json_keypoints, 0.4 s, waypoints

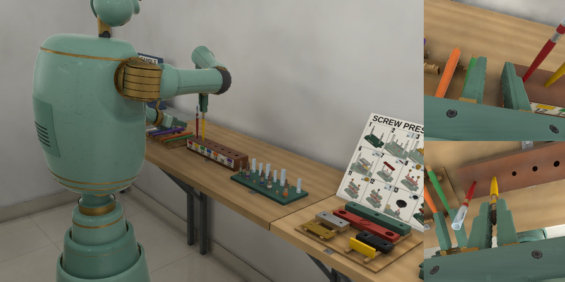R 508 62 188, 1 0 -100, 1 -100 0, 8. L 471 164 106, 93 1 -37, 1 -100 0, 21. Base. Camera -523 -1304 647, 58 74 -33, 79 -62 1
{"right": {"points": [506.6, 62.5, 308.3, 507.5, 75.9, 188.2, 507.7, 48.3, 188.3]}, "left": {"points": [359.7, 163.0, 150.4, 471.3, 143.4, 106.1, 471.0, 184.1, 106.0]}, "base": [0.0, 0.0, 0.000]}

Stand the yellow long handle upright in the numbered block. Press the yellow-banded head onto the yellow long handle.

{"right": {"points": [506.9, 61.8, 298.1, 507.8, 71.5, 178.1, 507.9, 51.5, 178.2]}, "left": {"points": [359.8, 163.0, 150.6, 471.3, 143.4, 106.1, 471.0, 184.1, 106.1]}}
